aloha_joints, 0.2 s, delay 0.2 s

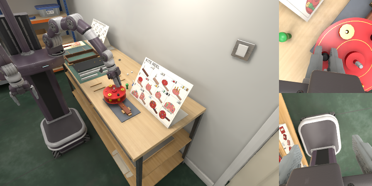R joints -17 20 27 121 0 13 17, 334 -104 100, 0 0 -100, 0 -100 0, 94. L joints 28 44 20 74 0 23 1, 541 449 102, 28 15 -95, 48 -88 0, 15. Torso joints 722. Base. Camera 1342 39 755, -62 46 -64, 60 80 0
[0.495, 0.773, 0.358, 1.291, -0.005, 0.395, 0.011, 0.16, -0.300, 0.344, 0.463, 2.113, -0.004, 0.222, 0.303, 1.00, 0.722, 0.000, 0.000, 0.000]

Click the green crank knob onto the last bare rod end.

[0.495, 0.773, 0.358, 1.292, 0.004, 0.395, -0.006, 0.32, -0.300, 0.344, 0.463, 2.113, -0.004, 0.223, 0.303, 1.00, 0.722, 0.000, 0.000, 0.000]
